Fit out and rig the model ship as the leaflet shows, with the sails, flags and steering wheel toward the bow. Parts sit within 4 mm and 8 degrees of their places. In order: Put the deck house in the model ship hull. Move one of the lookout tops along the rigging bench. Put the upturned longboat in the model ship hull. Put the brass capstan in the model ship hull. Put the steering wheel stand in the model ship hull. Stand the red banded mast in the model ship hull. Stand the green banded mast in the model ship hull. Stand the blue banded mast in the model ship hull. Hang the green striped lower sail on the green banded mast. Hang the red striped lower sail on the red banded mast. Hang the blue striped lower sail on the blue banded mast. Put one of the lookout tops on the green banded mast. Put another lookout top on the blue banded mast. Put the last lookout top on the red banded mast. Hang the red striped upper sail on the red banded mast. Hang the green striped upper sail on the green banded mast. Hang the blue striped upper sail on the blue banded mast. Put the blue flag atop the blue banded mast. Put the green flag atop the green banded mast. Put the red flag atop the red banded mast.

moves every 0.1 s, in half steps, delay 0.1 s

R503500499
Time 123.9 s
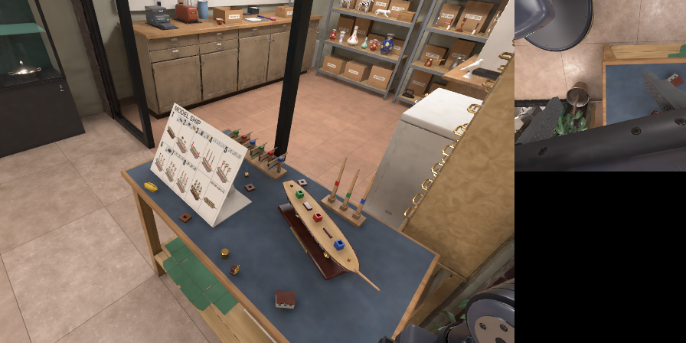C538 R561615275500600500413500549110e589534199

R498500508499504502500
R491504522501512503460
R482518545501520504460
R474536563499528508460
R469556578499536510466
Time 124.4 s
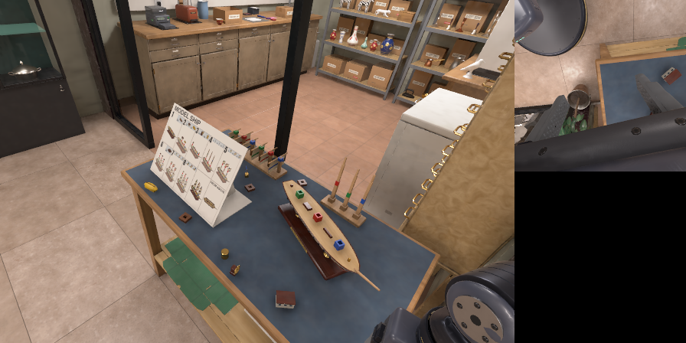C538 R558618282497600500419498558088e587535205

R465566585499542510500
R463572589496542511500
R463576589496542511500
R465576590498542512500
R464578587496542511500
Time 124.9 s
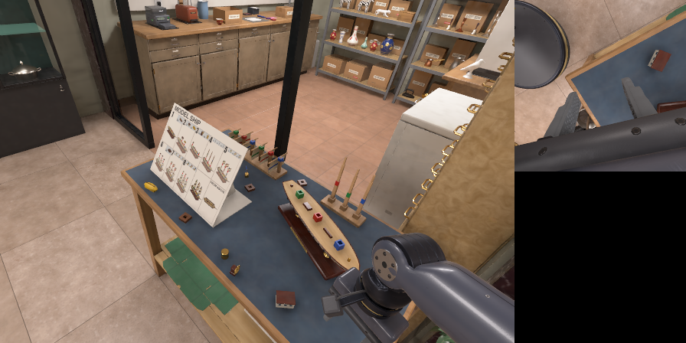C538 R548636306488599500447494584059e579543230

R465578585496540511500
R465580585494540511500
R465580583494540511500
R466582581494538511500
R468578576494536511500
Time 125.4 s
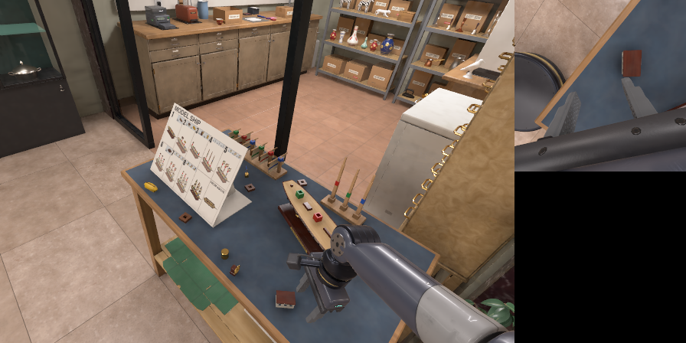C538 R538658329478598500482496598059e573561255

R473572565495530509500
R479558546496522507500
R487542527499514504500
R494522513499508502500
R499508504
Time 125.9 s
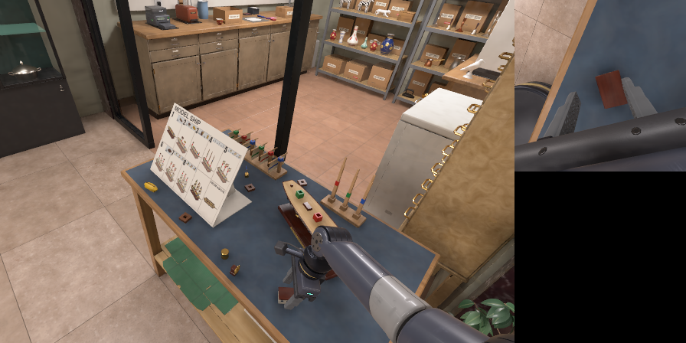C538 R532674343473596501504500600059e569581269

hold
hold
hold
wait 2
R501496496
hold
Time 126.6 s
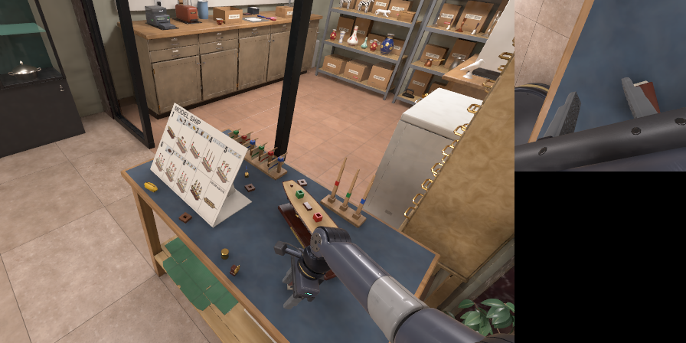C538 R532674343473596501504500600059e569582270

hold
R502496501
R509490511
R521486528500498500500
R532490544500496500500
R538498552
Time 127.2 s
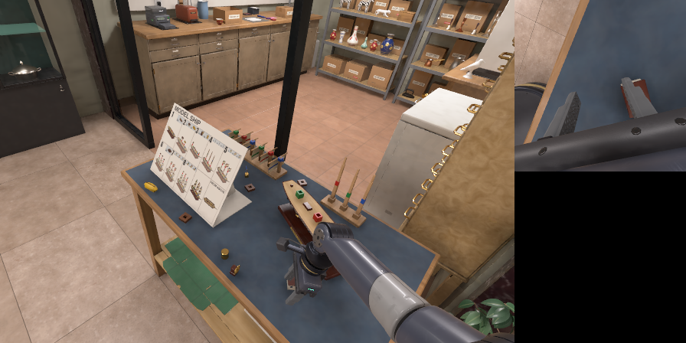C538 R534673346473596501503500600059e570584271

R532506544502498501500
R521510528502498501500
R511506512
hold
hold
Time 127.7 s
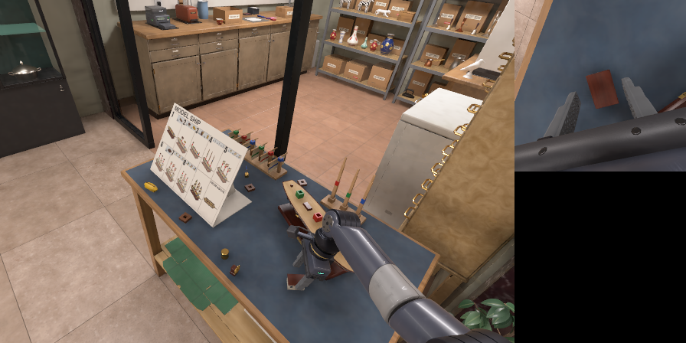C538 R541674356473596501501500600059e574595277

hold
R498516499
R496532499
R497534497497498501500
R499524497
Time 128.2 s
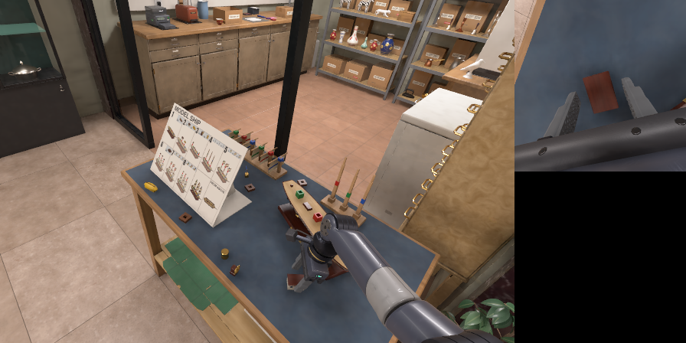C538 R540679356472596500501500600059e573597277

R503512499500500500500
hold
R501498498
R501498498502500501460
R501498498502500501460
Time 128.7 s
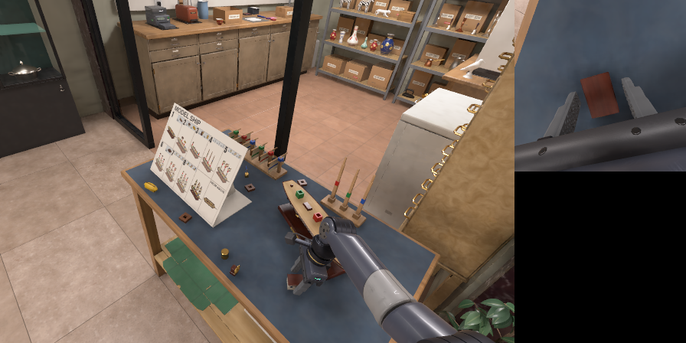C538 R540681357472596500501500600059e573600278

R501496498500500500460
R501498498500500500460
R501498498500500500462
hold
hold
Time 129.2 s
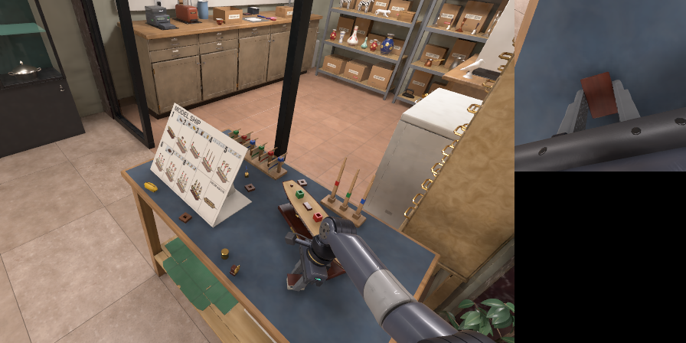C538 R540681357472596500501500600035e573600278

hold
R501478498
R503452497
R517422493500504500500
R535404488500508500500
R560400481501512498500
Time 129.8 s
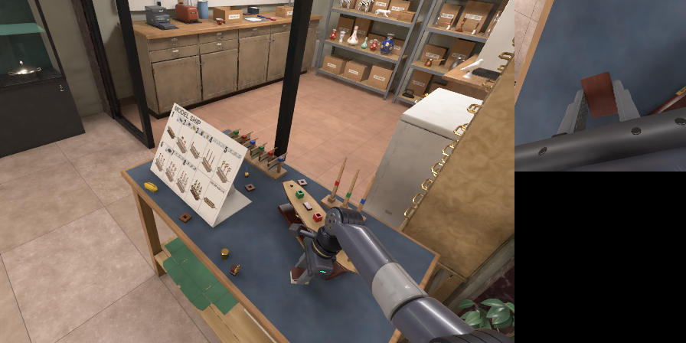C538 R543670356472596501503500600035e574594276

R584408474499516497500
R601420467499520497500
R610436464499522497500
R616448464499524497500
R618458464499524497500
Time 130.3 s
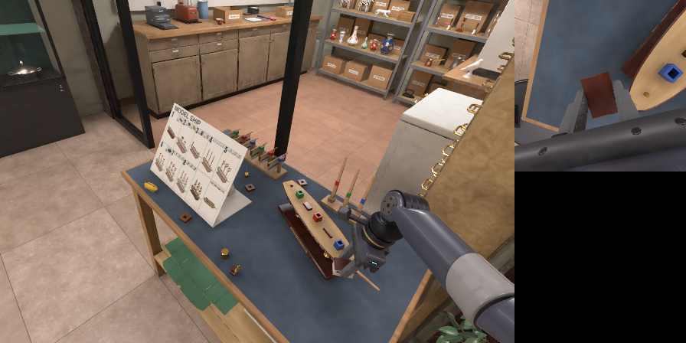C538 R568648348474596505520500598035e586571266

R623464462501526498500
R624472460500526500500
R626478460500526500500
R624482460499524497500
R624486460501526498500
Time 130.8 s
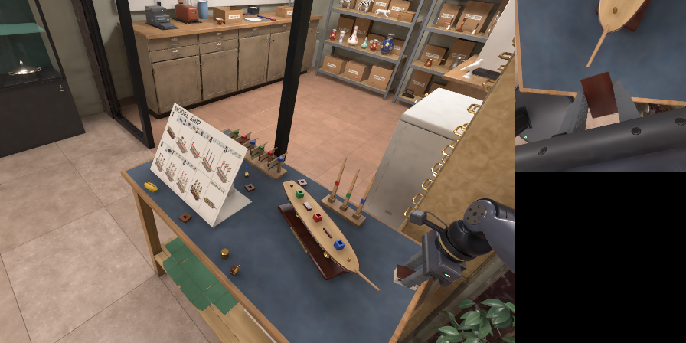C538 R601641338477597511543500590035e601559255

R628490459500526500500
R627492458500526500500
R626498460500526500500
R626502460502526501500
R624506460502524501500
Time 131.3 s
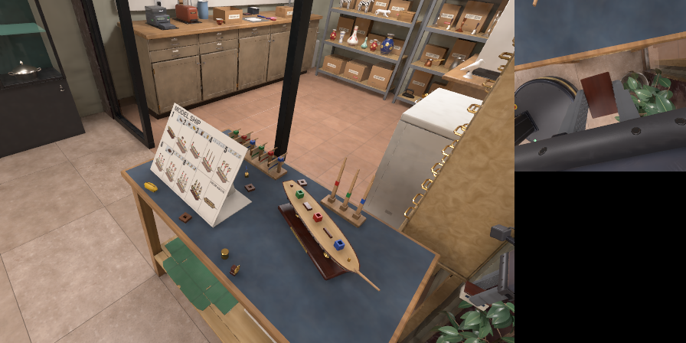C538 R636640328480596517564500577035e614555247

R615510461500524500500
R598514468500520500500
R571518476502514501500
R545518485502510501500
R519510493
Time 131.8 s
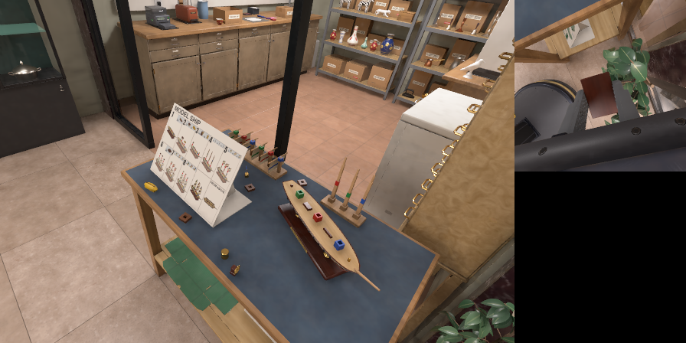C538 R662643320482596521577500564035e627558243

R505502497
hold
hold
R499498497
hold
R499498497
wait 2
R499498497 B500502500
B500507498
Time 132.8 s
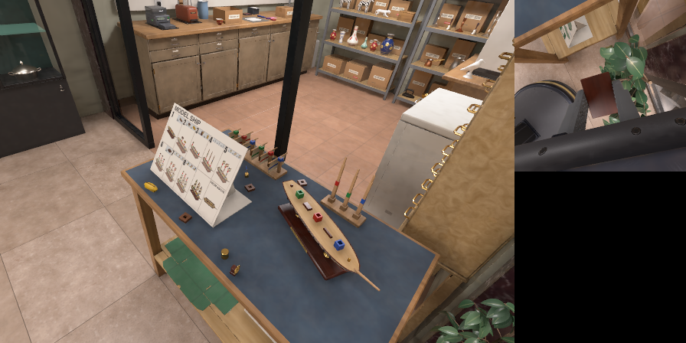C538 R663644319482596521578500563035e628559243

B500515495
B500523493
B500532491
B501539489
B501545487
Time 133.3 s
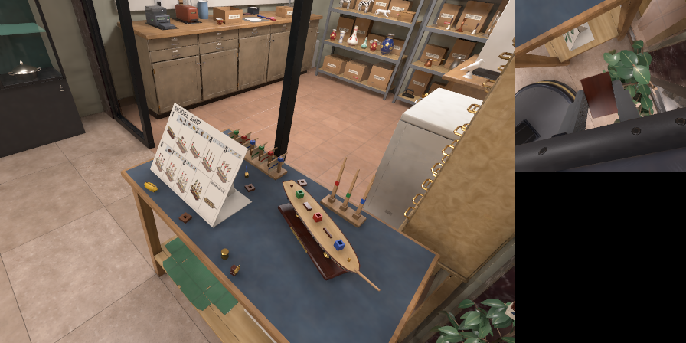C538 R658644322483596522579500561035e621559247

B501551486
B501556484
B501561482
B502565481
B502568481
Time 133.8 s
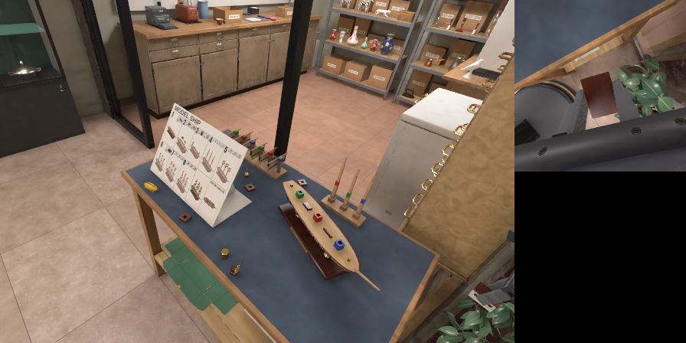C538 R641644333484596523582500557035e600559260

B502570480
B501571479
B501571479
B502570480
B502569480
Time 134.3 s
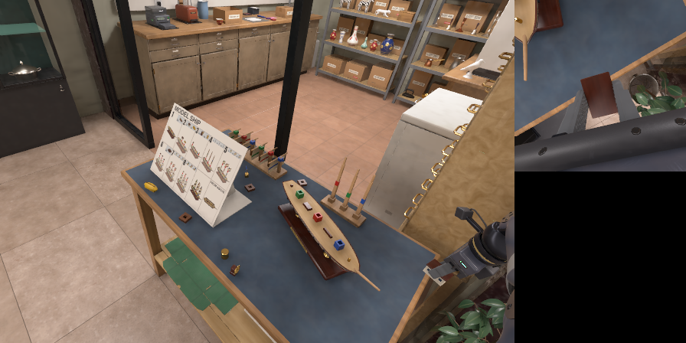C538 R620644348486596524586500550035e574559278

B502566481
B501563482
B501558484
B501553485
B501547486
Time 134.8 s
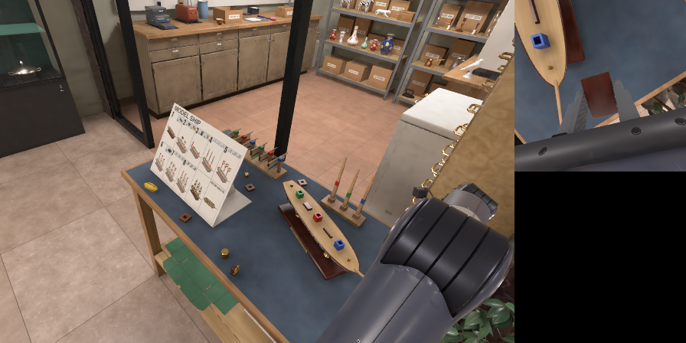C538 R602644363488596525590500544035e551559297

B501540488
B501534490
B500527492
B500519495
B500511497
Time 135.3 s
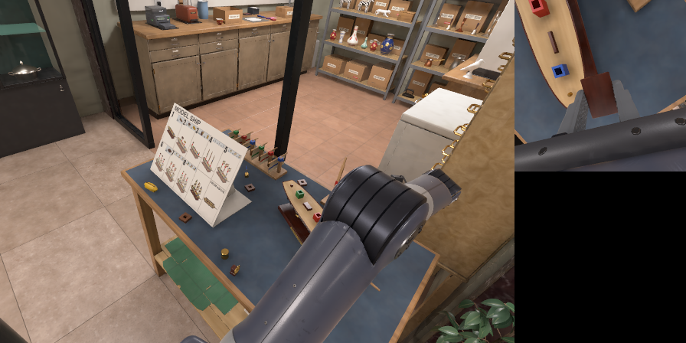C538 R592645373489596525592500540035e538559309

B500505499
B500510500
B500523500
B500537499
B500548499
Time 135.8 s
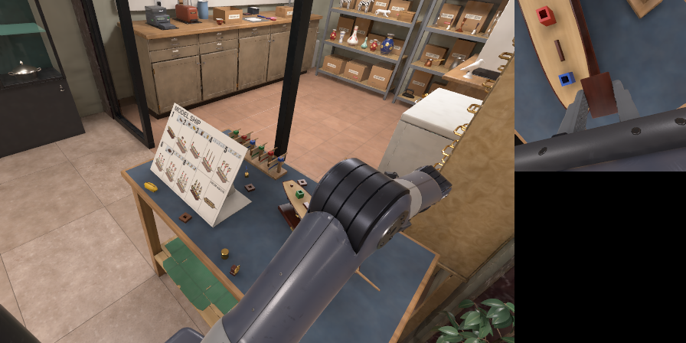C538 R588644377488596526592501540035e533559314

B500555499
B500560499
B500561499
B500559499
B500553499
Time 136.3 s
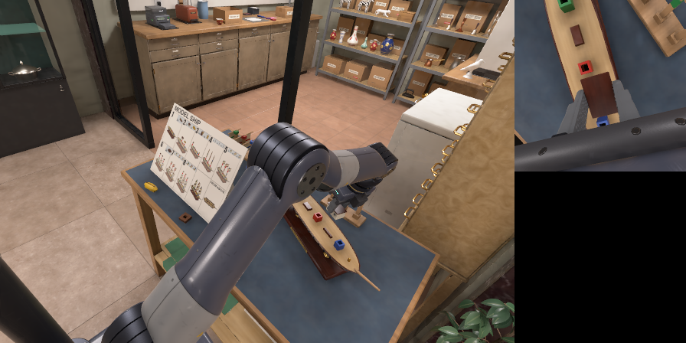C538 R566644398489596525592500539035e512559334

B500545499
B500534500
B500521500
hold
hold
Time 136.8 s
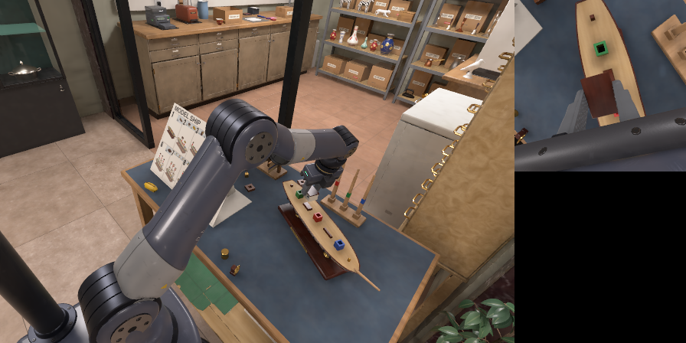C538 R551644414489596525592500539035e497559350

B500500500
B503499501
B510495503
B514492505
B511494504
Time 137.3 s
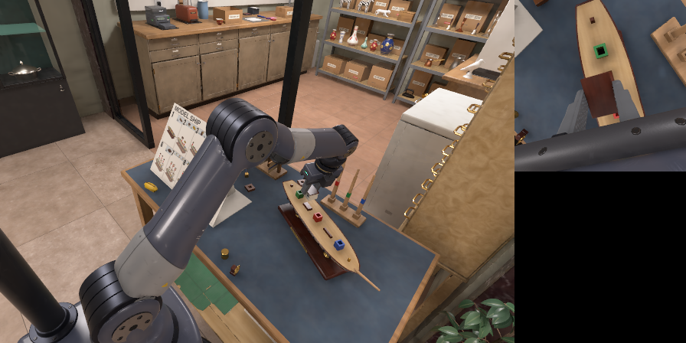C538 R552644415489596525592500540035e498559351

hold
hold
hold
hold
hold
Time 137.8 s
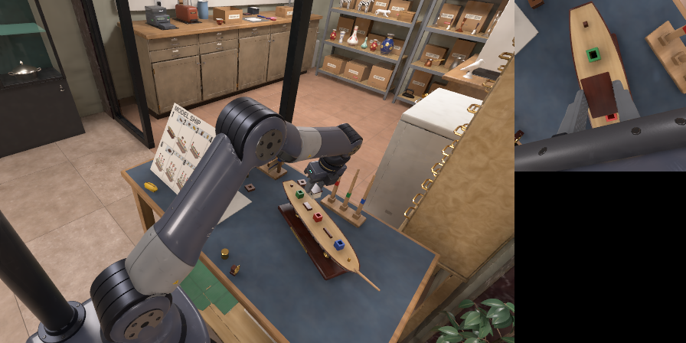C538 R555644416489596525592500540035e501559352

hold
hold
R499504497
R499514497e500516500
R499520497e500524500
R499514497e500518500
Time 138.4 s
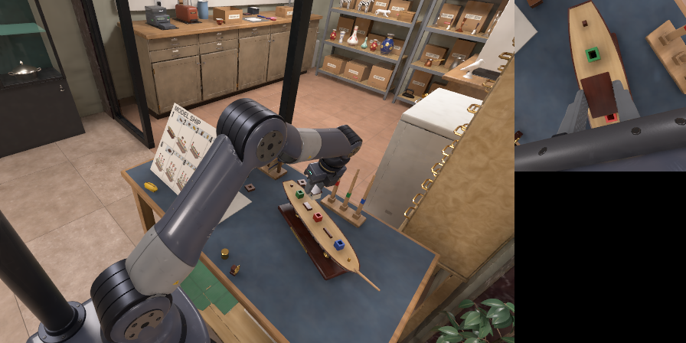C538 R555646416489596525592500540035e501560352

hold
hold
hold
hold
R500514500
R500528500
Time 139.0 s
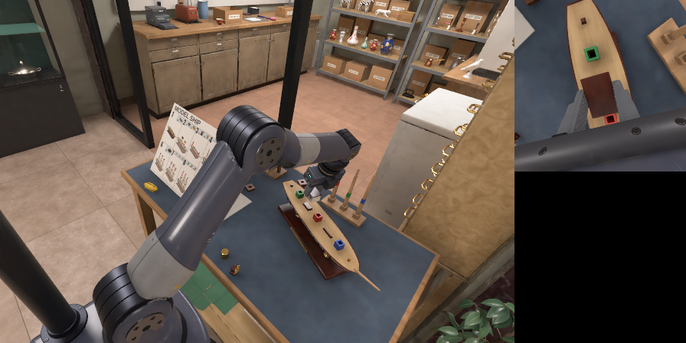C538 R555648416488596525592500540035e501562352

R500534500
R499528497
R499516497
hold
hold
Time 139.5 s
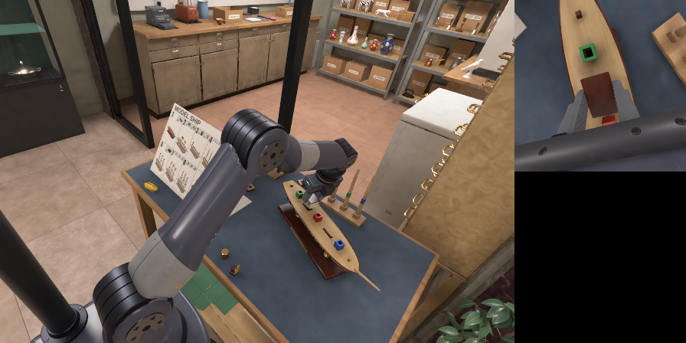C538 R555655416488596525592500540035e503565354

hold
R496504499499502497500
R492512498
R492512498
R496510499
R500510500
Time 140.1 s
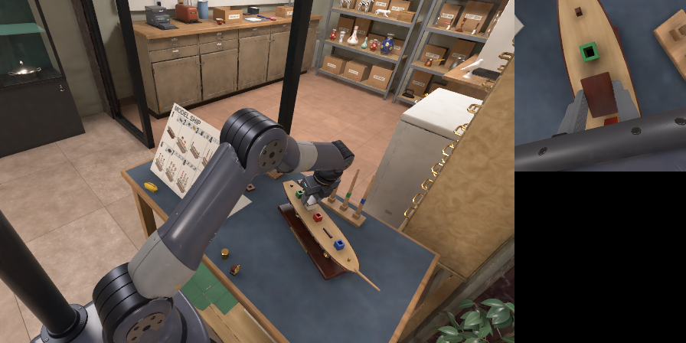C538 R554658416490596525592500539035e502564354

R500510500
R499512497
R499512497
hold
hold
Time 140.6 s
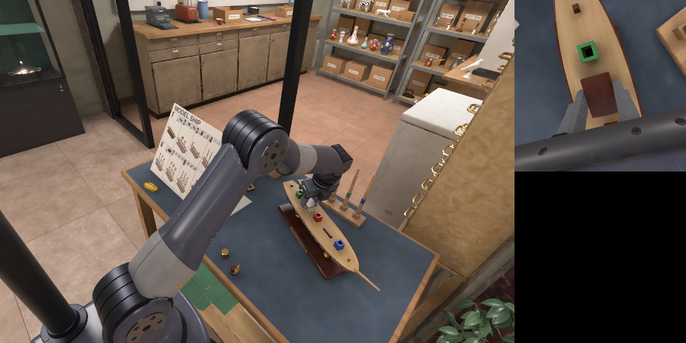C538 R554660416490596525592500539035e503566355

R498506499500500500517
hold
hold
hold
R501484498
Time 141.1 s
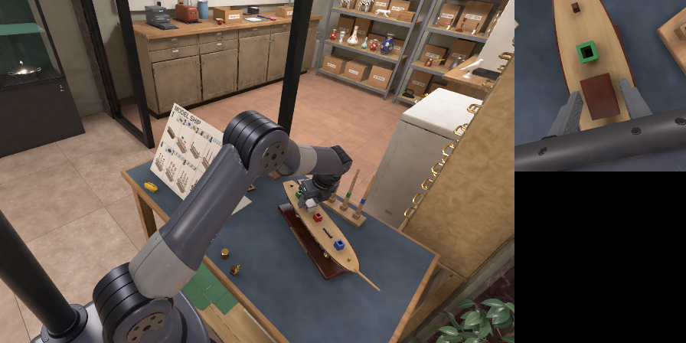C538 R554661417489596525592500539052e503566355

R501464498
R490444499502500501500
R473432504508502502500
R464436526515506505503
R466454561521508507500
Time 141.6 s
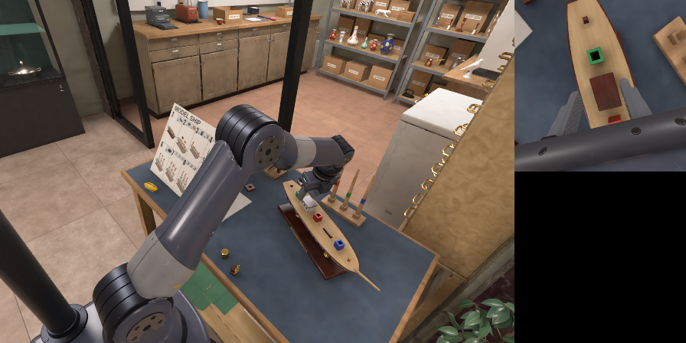C538 R551651417489596527592499539052e499561352

R483478593523508507500
R507502616521508507500
R528522624518506508500
R539538622517506507500
R544554613515506505500
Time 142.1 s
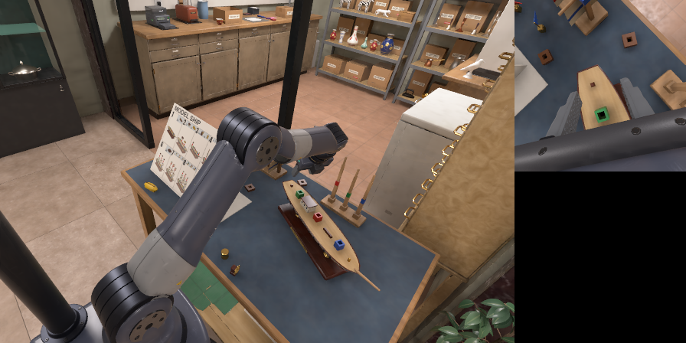C538 R550647443485588545595499532055e502569361

R544570604513504504500
R539584584510504503500
R527594559508502501500
R518586535506502500500
R510566516
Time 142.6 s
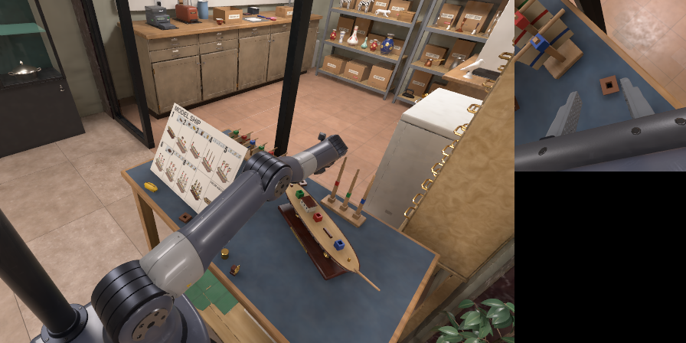C538 R560667468484583554596500529055e513604376

R505540504
hold
hold
hold
hold
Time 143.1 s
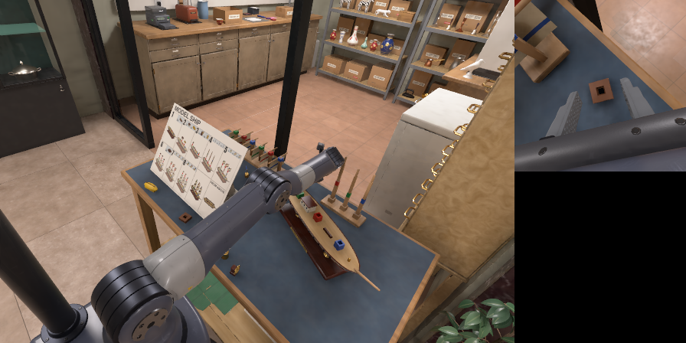C538 R562676471484582555596500528055e514614378

R496514501
R495530503
R496532501
R498522499
hold
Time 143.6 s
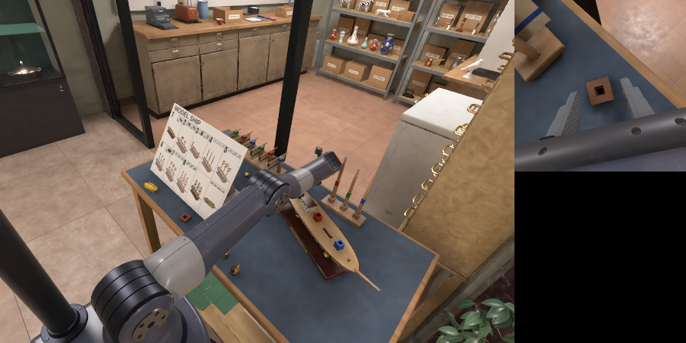C538 R561682471484582555596500528055e514617378

R499502497
hold
R499498497500500500460
R499498497500500500460
R498498499500500500460
